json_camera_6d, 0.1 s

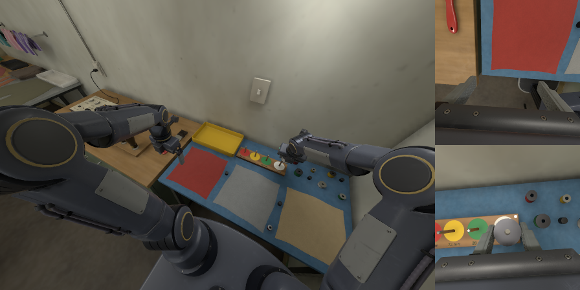R 350 64 733, 20 31 93, 89 35 -30, 44. L -204 50 638, 0 66 75, 88 35 -31, 110. Base. Camera 1541, 0 -66 -76
{"right": {"position": [0.350, 0.064, 0.733], "rotation": [0.419, -0.884, 0.207, 0.887, 0.350, -0.303], "gripper": 0.044}, "left": {"position": [-0.204, 0.050, 0.638], "rotation": [0.467, -0.667, 0.581, 0.884, 0.352, -0.307], "gripper": 0.110}, "base": [0.000, 0.000, 0.000]}

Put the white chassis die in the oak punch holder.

{"right": {"position": [0.343, 0.058, 0.738], "rotation": [0.419, -0.885, 0.205, 0.887, 0.350, -0.302], "gripper": 0.034}, "left": {"position": [-0.205, 0.050, 0.638], "rotation": [0.467, -0.667, 0.580, 0.884, 0.352, -0.307], "gripper": 0.110}, "base": [0.000, 0.000, 0.001]}
